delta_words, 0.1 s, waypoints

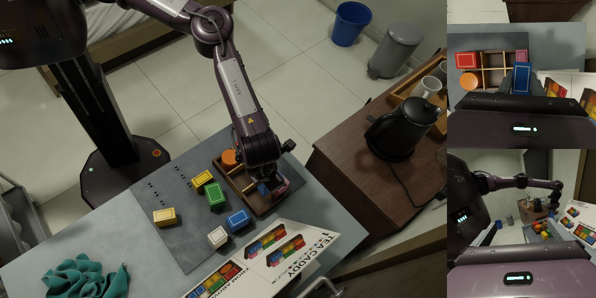R -508 538 394, 93 7 37, 36 11 -92, 110. L 163 832 369, 32 93 18, 51 0 -86, 36. Base. Camera 1015, 2 87 49, 100 -2 0

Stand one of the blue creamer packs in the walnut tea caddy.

R right 0 tipaway 0 L left 11 down 7 near 14 ccw 6 close 4 B500500500
